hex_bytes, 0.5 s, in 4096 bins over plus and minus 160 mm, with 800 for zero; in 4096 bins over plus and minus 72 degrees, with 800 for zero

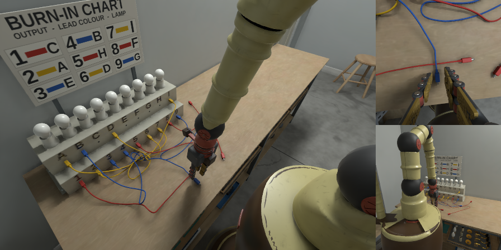R 48 630 388, -7 99 8, 73 0 68, 29. Base. Camera 688, 2 70 72, 100 -2 0

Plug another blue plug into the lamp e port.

7937D799880688B7FAD3E800800800
